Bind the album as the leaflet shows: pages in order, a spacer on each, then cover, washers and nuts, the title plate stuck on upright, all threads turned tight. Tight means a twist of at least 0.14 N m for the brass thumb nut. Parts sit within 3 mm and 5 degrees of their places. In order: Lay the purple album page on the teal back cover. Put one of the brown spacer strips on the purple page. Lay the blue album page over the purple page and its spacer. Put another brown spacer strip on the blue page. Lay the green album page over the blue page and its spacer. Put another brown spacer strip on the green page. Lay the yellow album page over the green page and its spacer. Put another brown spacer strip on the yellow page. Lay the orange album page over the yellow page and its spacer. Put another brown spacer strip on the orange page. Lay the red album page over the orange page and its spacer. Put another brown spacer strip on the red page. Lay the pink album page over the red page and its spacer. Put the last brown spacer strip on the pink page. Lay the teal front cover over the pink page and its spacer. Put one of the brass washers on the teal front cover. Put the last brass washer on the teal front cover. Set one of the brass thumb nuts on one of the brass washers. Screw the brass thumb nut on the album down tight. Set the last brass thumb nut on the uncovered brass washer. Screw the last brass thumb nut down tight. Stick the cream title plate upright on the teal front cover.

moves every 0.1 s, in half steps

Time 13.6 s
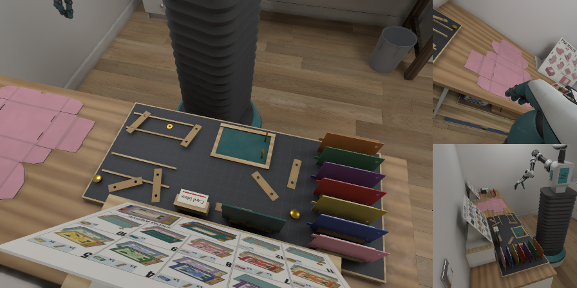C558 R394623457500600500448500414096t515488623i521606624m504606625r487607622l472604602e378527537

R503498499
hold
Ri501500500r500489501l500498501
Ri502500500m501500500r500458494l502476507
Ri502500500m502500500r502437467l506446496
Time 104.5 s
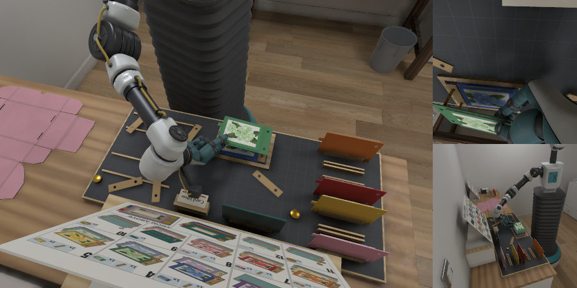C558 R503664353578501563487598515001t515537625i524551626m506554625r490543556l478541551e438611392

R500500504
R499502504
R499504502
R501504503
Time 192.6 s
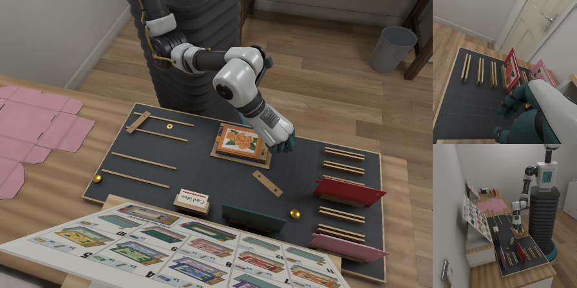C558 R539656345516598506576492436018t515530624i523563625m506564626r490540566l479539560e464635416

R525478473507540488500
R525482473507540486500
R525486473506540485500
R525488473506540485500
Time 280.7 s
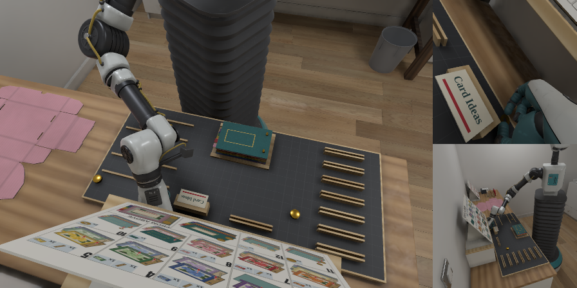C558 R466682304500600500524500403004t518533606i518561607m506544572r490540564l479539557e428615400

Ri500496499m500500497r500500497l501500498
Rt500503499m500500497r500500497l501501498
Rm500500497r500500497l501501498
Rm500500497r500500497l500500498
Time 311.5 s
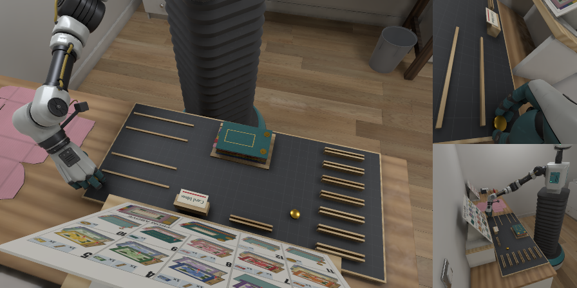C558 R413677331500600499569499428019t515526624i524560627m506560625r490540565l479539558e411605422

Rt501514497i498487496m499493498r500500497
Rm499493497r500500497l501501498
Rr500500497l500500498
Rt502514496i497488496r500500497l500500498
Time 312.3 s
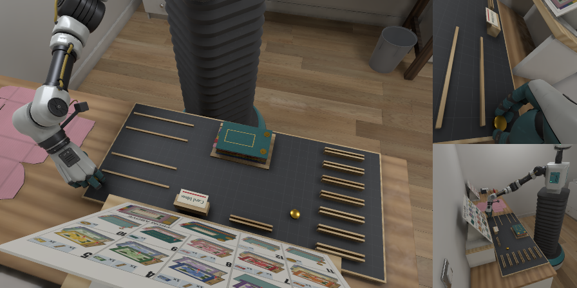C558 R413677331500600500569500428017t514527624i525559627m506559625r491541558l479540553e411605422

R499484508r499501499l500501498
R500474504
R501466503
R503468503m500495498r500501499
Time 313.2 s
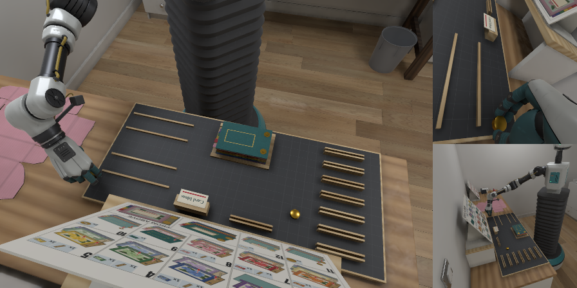C558 R412671332500600500569500428017t514527624i525559627m506558625r490542556l478541551e407601424

R521490508500492500500
R542486514503484499500
R565478520503472499500
R576476524503466497500
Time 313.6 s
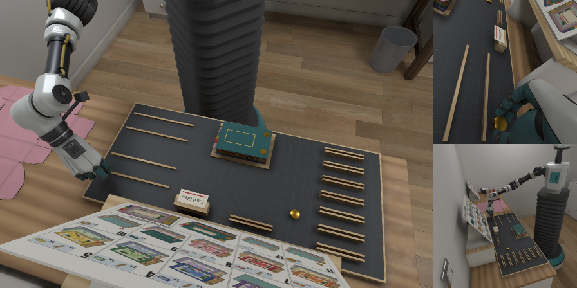C558 R421669334500600501578501438017t514527624i525559627m506558625r490542556l478541551e407602424

R573478523501468496500
R559482520501476496500
R536488513501486498500
hold
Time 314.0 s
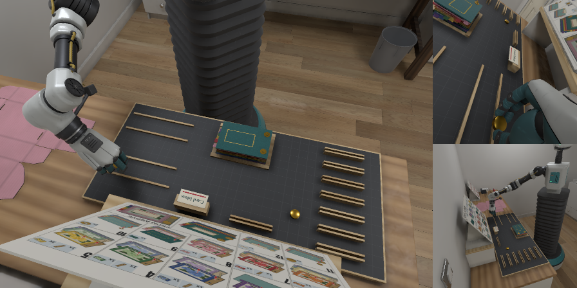C558 R430667337502600502586500449017t514527624i525559627m506558625r490542556l478541551e407603425

hold
hold
hold
B500500501
Rt503515496r500501500 B502504509
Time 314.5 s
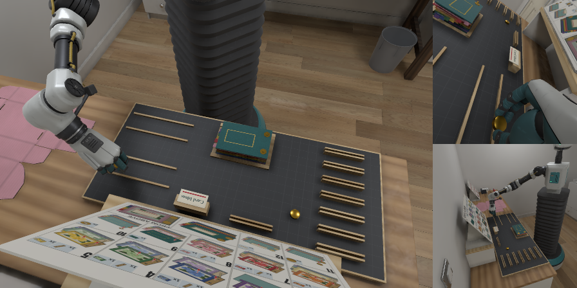C558 R431667337502600502586499450017t514527624i525559627m506558625r490542556l478541551e407603424

B506510525
B509516542
B512522556
B514526565
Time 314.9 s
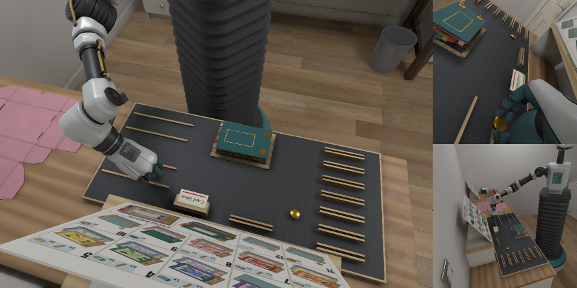C558 R454667331502600502591499459017t514527624i525559627m506558625r490543556l478541551e422603415

B515527568
B514525566
B512522558
B509517544
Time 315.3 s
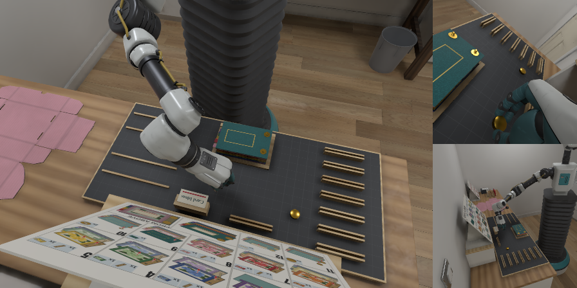C558 R502667325501600503598500478017t514527624i525559627m506558625r490543556l478541551e450603402

B506510526
hold
hold
hold
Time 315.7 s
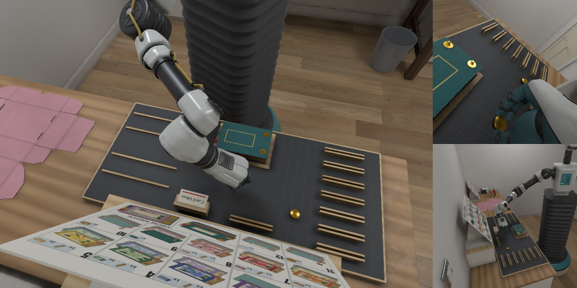C558 R508667325501600503598500481017t514527624i525559627m506558625r490543556l478541551e457603399

hold
hold
hold
hold
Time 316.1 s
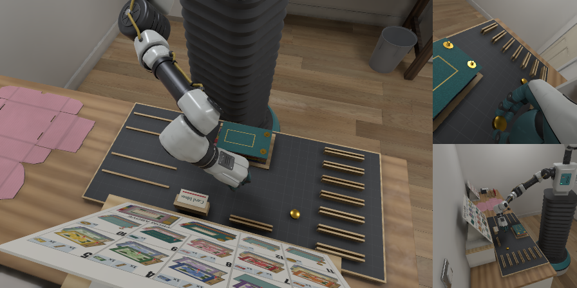C558 R508666325501600503598500481017t514527624i525559627m506558625r490543556l478541551e457603400

hold
R509490516500492500500t504515496i497488495
R519484530500484500500
R529478547502474501500
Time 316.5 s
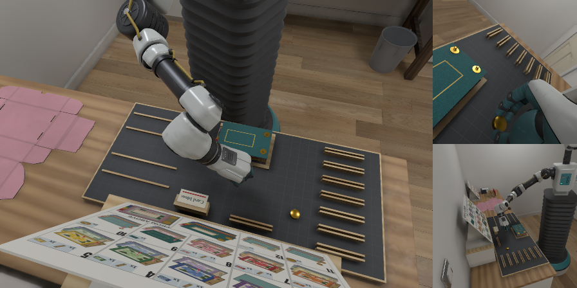C558 R510665328501600503599500488017t515526624i524558626m506558624r490543556l478541551e456602400

R537474556502466501500
R541472562502462501500
R543474563502460501500
R543478563500460500500
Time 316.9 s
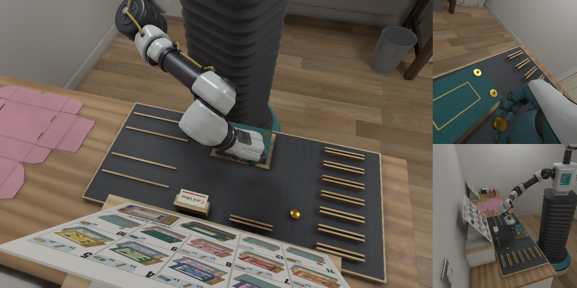C558 R517661338499600504600500510017t515526624i524558626m506558624r490543556l478541551e455602400

R543480561500460500500
R544482559500462500500t502516496i497489496
R545484557498460499500
R545486555499460497500
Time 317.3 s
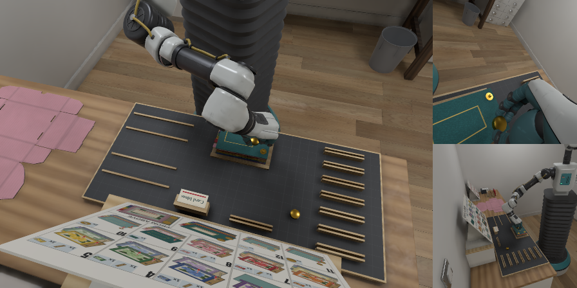C558 R526658351499600502592500539017t515526624i524558626m506558624r490543556l478541551e459606401

R544490555499462497500
R541492551497464497500
R536496546496468499500
R528500534498476499500
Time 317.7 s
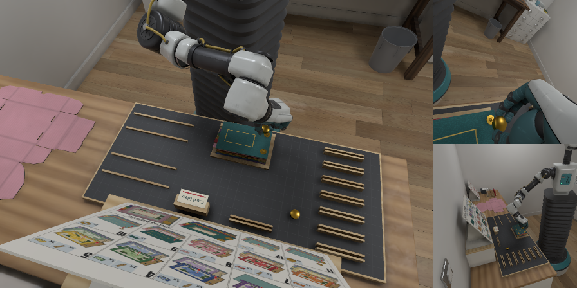C558 R534657360500600500581500559017t515526624i524558626m506558624r490543556l478541551e465612403

R519504522500484500500
hold
R502500505
Rt501516496m500496499
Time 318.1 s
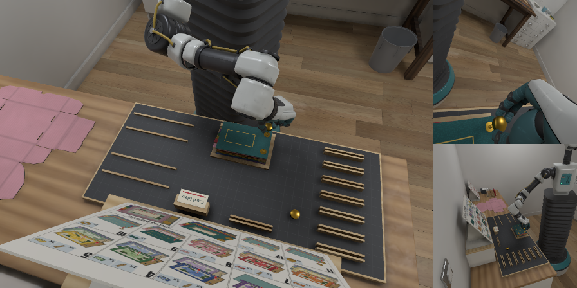C558 R536658361500600500578500563017t515526624i524558626m506558624r490543556l478541551e469615404

hold
hold
R501502503496500499500
R501510503494500498500
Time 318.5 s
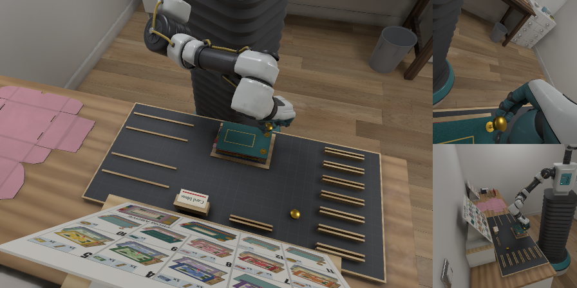C558 R536659361500600499578500563017t514526624i524558626m506559625r490543556l478541551e468615404

R502516505493500495500
R502520505493500495500
R502516505493500495500
R501514503494500498500
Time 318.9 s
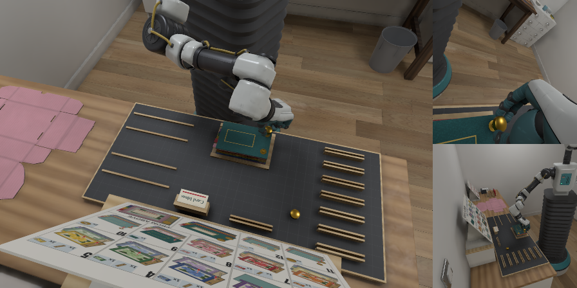C558 R536663362503600495578501563017t514526624i524558626m506559625r490543556l478541551e467617406

R501510503
R501508503
R501504503
R502504501t503516496i498490497m500494497
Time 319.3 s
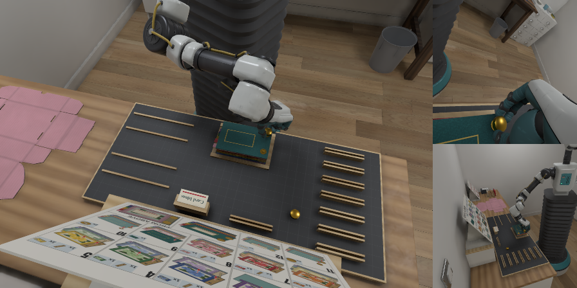C558 R536665362503600494578501563017t514526624i524558626m506559625r490543556l478541551e467618407

hold
R501498503
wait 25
Rt504516496i499490497
hold
hold
hold
hold
R499500502t504520495i497489496m499494497
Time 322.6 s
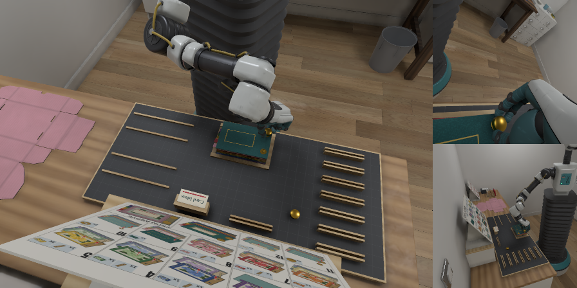C558 R536665362503600494578501563017t514526624i525558626m506558625r490543556l478541551e467618407

R501502503500506500500t504521494m499493497
R502502501500540500500
R503502499500578500500
R501500498498600499500
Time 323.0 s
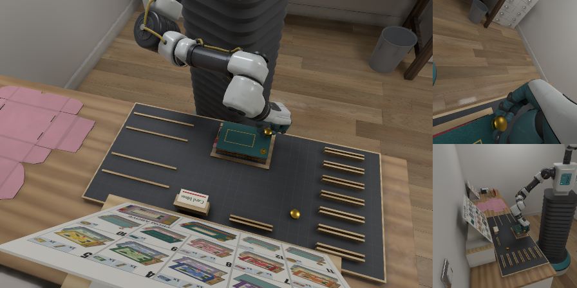C558 R536665361501600494594502535016t515527624i524558626m505558624r490543556l478541551e461616409

R501500498498604499500
R501500498498602499500
R503502499498600499500i497487495
R501500498498602499500
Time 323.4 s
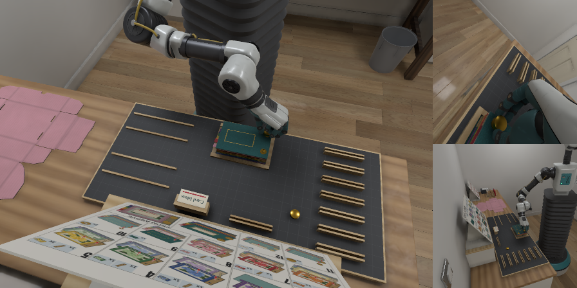C558 R536665361497600494595501469016t515527624i524558626m505558625r490543556l478541551e452618418

R501500498498606499500
R499500497500608500500
R499500497500610500500
R499500497499612502500
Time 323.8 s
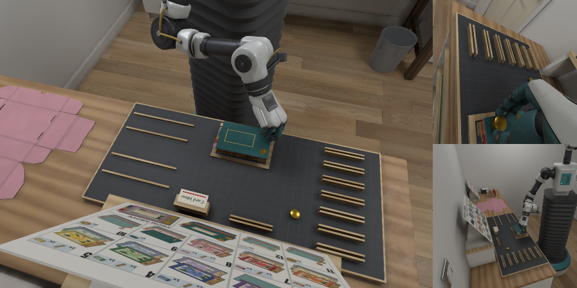C558 R535665360495600498551501414016t515527624i524559626m505558625r490543556l478541551e465633433

R498500499499610502500
R498500499499610502500
R496500499499610502500
R497500501499610504500
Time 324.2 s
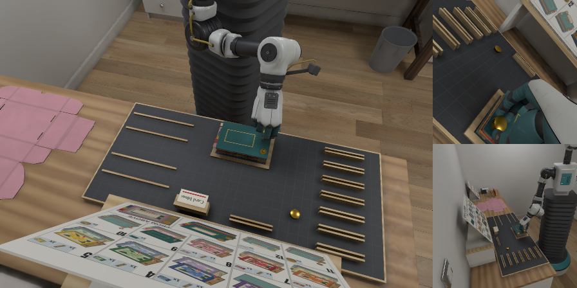C558 R535665360495600503482502402016t515526624i524558626m505557624r490543556l478541551e490640442

R497500501499612504500t502519494i498488496m500494497
R497500501499586502500t501509498i499494498m500497499
R499498502499546502500t501500500i500501500m500501500
Rt501498500i499503500m500502500
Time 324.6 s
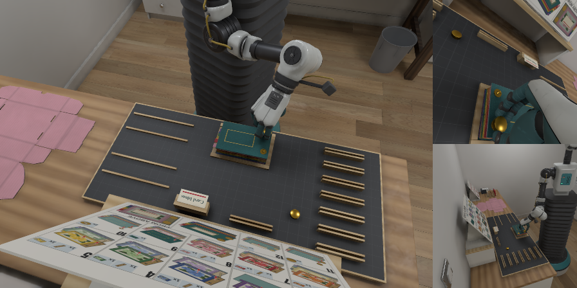C558 R535665360496600505439501421019t514525624i524559626m506558625r490543556l478541551e504639439

Rt501497500i500505500m500504500
Rt501493500i501514499m500511500r500499502l500499501
Ri500511500r500497504l500499503
Rt500499500i499506500r500498506l501498506
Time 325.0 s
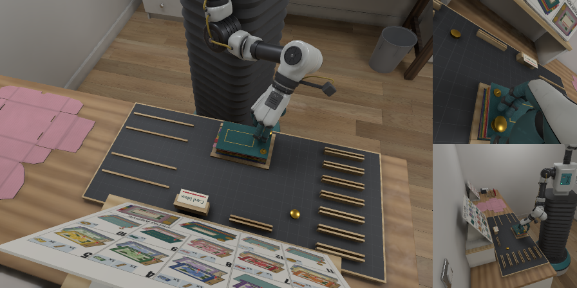C558 R534666360495600505439501421036t515518624i524571626m506569625r490541559l478540553e505639439

Rt500504500m501503501r500499503
R501496503498472495500r500500502l500500503
R503496503493428489500r500500502l500500503
R502496505493390489500l500500502
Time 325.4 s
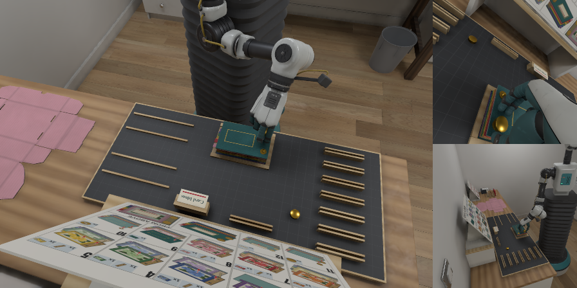C558 R535666360498600502464501407033t515523624i523571626m507571626r490540563l479539558e499640442

R502496505496376492500r500500502l500500502
R503496503497374497500r500500502
R503496503499376497500r500500502
R505496504501378498500
